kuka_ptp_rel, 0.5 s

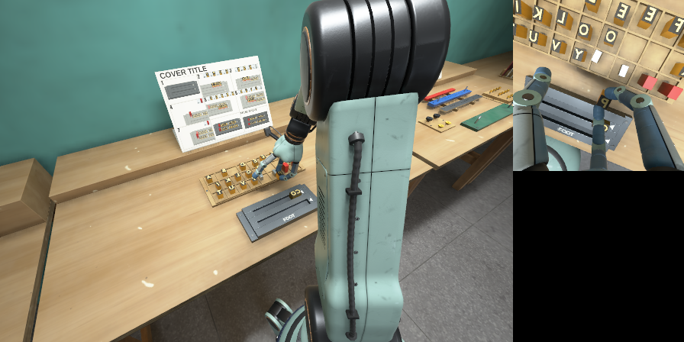R joints 53 10 114 28 50 52, 292 -303 75, 21 10 -97, -52 -83 -20, 64, tips 0 -82 147, 17 9 148, -16 10 147. Torso joints 204. Base. Camera 27 146 577, 45 -57 -69, -78 -62 0

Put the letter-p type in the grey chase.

PTP_REL {A1 5.03, A2 -8.03, A3 13.86, A4 5.86, A5 -4.07, A6 -16.18}
GRIP(48.5)
